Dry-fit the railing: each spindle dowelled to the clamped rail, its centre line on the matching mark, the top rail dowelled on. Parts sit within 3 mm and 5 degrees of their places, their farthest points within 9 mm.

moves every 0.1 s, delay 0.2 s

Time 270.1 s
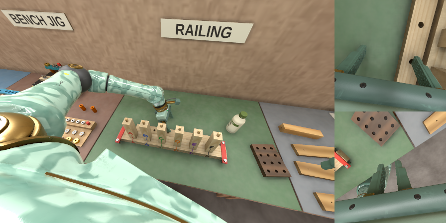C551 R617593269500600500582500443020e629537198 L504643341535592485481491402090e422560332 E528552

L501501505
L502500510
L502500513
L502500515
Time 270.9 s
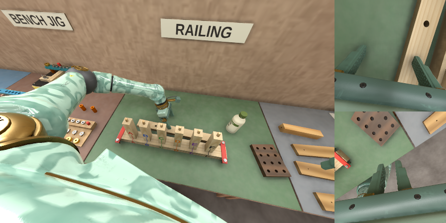C551 R617593269500600500582500443020e629537198 L505645348535592484481491402090e426562333 E528552

L503499513
L501494508
L501488502501500501496
L502487493503501506500
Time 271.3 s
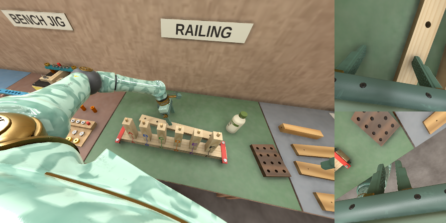C551 R617593269500600500582500443020e629537198 L507644354535592484481491402090e428562333 E528552

L504489486505501511492
L506493483506501513500e519483508
L506496483506501513494
L506498483506501514500
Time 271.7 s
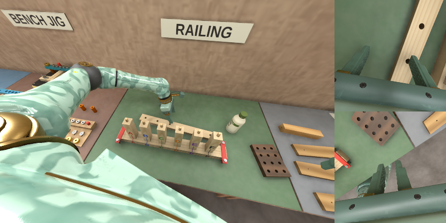C551 R617593269500600500582500443020e629537198 L508640351525596489481494402078e433556336 E528552

L506498483505500514500
L506497484504500511500
L504498487503501507500
L502499493502501504500
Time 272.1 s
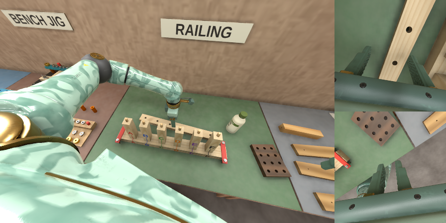C551 R617593269500600500582500443020e629537198 L511639343505600498481499402072e444552338 E528552

hold
hold
hold
L500505497500504500495
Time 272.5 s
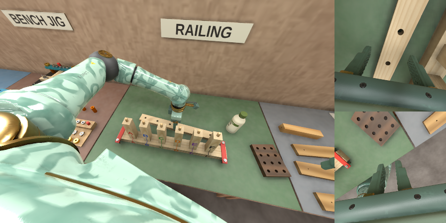C551 R617593269500600500582500443020e629537198 L512638341500600500480500402072e446552338 E528552

L501510495500508499492
L501514495500508499500
L501517496500505500500
L500516497
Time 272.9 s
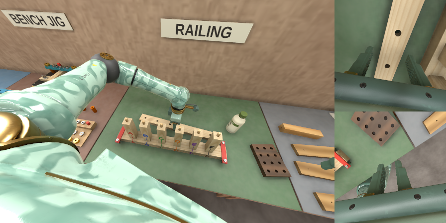C551 R617593269500600500582500443020e629537198 L512642339500600500472500404064e447554337 E528552

L499511499
L499506500
hold
hold
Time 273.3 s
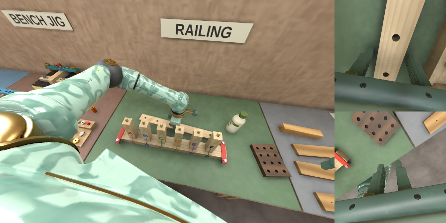C551 R617593269500600500582500443020e629537198 L512648339500600500470500405064e448558336 E528552

L500499500500500500460
L500499500500500500460
L500499500500500500460
L500499499500500500490
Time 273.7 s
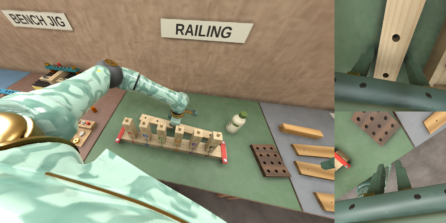C551 R617593269500600500582500443020e629537198 L512648339500600500470500405045e448558336 E528552

L500499499500500500490
L500499500500500500490
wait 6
L500492499
L500482499
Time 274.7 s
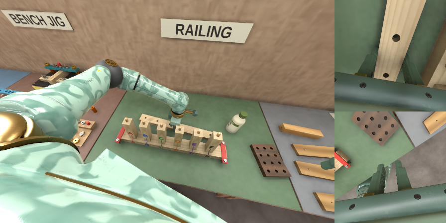C551 R617593269500600500582500443020e629537198 L512648339500600500470500405046e448558336 E528552

L500469500500498500500
L500458501500497500500
L500451500500495500500
L500449500500494500500
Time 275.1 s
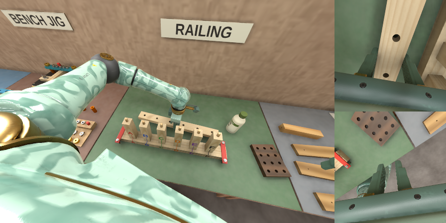C551 R617593269500600500582500443020e629537198 L512635339500600500472500404046e446550338 E528552

L500447499499495500500e494465502
L499447498499495500500
L497448493
L493451486500499500500
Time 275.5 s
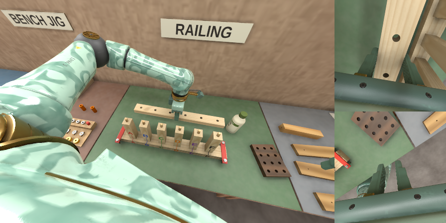C551 R617593269500600500582500443020e629537198 L512613339500600500481500402046e442536339 E528552

L488462477
L485473471
L486485474
L490495481
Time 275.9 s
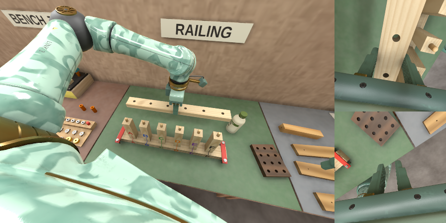C551 R617593269500600500582500443020e629537198 L507597330500600501482501402046e436525337 E528552

L495499489
hold
hold
hold
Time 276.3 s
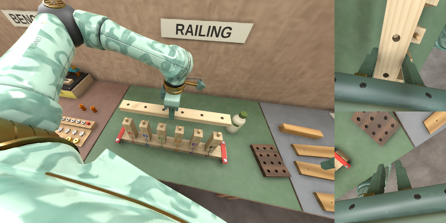C551 R617593269500600500582500443020e629537198 L504596325500600500481500402046e435524337 E528552

L498499493
L497499486
L496499480
L495500477
L495503480
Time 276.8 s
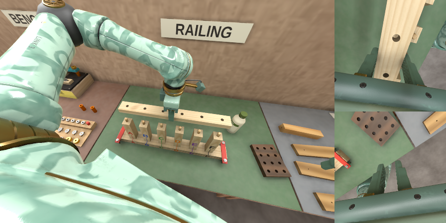C551 R617593269500600500582500443020e629537198 L503596321500600500482500402046e435523337 E528552

L497504486
L498503493
hold
hold
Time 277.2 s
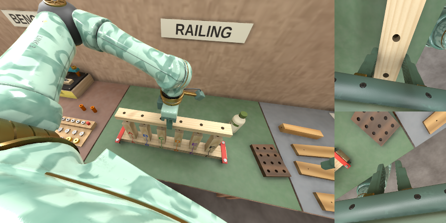C551 R617593269500600500582500443020e629537198 L502597313500600500481500402046e436523337 E528552

hold
L500500499
L500502499500499500500
L500504499
L500505500
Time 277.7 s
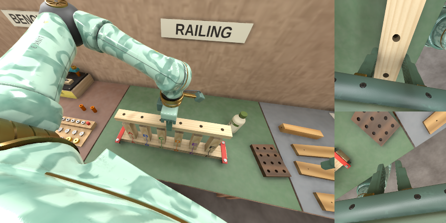C551 R617593269500600500582500443020e629537198 L502598313500600500482500402046e436523337 E528552

L500505500
L500504499
L499505500
L499505500
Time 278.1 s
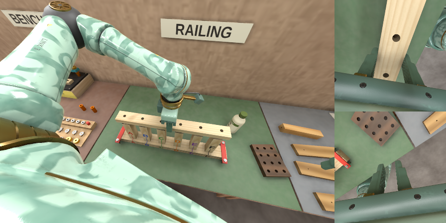C551 R617593269500600500582500443020e629537198 L502600313500600500482500402046e437525337 E528552

L500505500
L500505500
L499505500
L499505500
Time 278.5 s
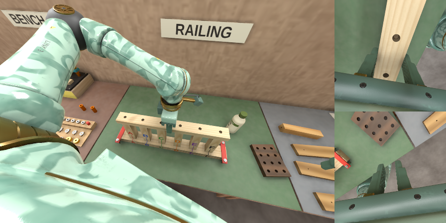C551 R617593269500600500582500443020e629537198 L502603313500600500482500402046e437527338 E528552

L499505500
L499505499
L499506499
L499508499
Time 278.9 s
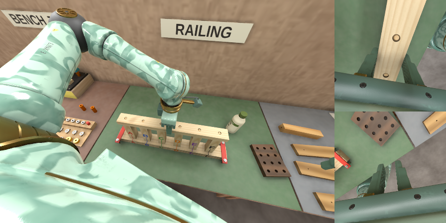C551 R617593269500600500582500443020e629537198 L502605313500600500482500402046e437528338 E528552

L499511500
L498513500
L498514500
hold
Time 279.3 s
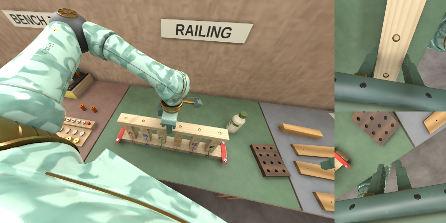C551 R617593269500600500582500443020e629538199 L502605314501600501482501402046e437528338 E528552

hold
L498505500
L498501500499499501517
L498500500
L499499499
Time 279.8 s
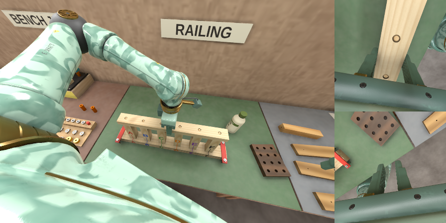C551 R617593269500600500582500443020e629537198 L502605313501600500482500402050e437528338 E528552

hold
L500498499
L500492500
L499483501500501500505
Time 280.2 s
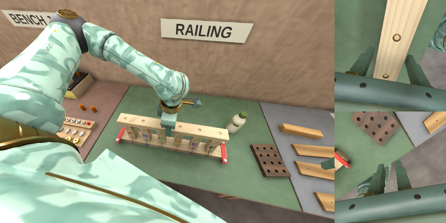C551 R617593269500600500582500443020e629537198 L501605313500600500483500402063e437528338 E528552

L496472502
L491464505500500500516
L481461510
L474462513
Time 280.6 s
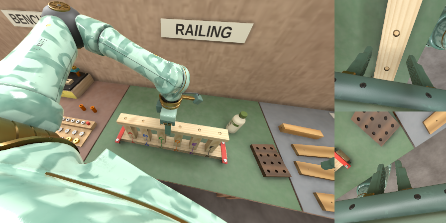C551 R617593269500600500582500443020e629537198 L500596314500600500482500402079e432521336 E528552

L471466515
L472470514
L479478511
L486486507
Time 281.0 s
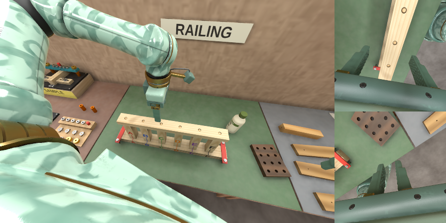C551 R617593269500600500582500443020e629537198 L489580320500600500482500402079e416515330 E528552

L493493504
hold
hold
hold
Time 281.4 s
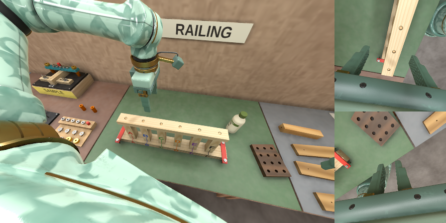C551 R617593269500600500582500443020e629537198 L484575322500600500482500402079e412515328 E528552

hold
hold
hold
hold
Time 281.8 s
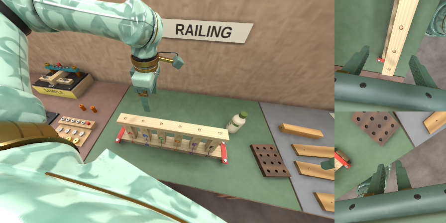C551 R617593269500600500582500443020e629537198 L484575322500600500482500402079e412515328 E528552

hold
hold
hold
hold
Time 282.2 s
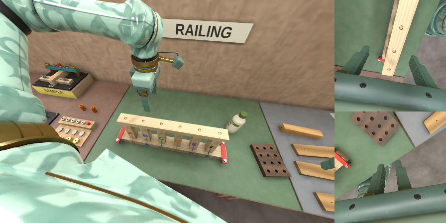C551 R617593269500600500582500443020e629537198 L484575322500600500482500402079e412515328 E528552

done
